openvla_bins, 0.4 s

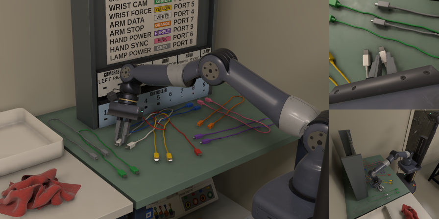R -149 101 1690, -19 98 -3, -93 -17 33, 14. Base. Camera 795, 2 -91 -40

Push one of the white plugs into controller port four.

129 116 124 128 128 128 0 128 128 128
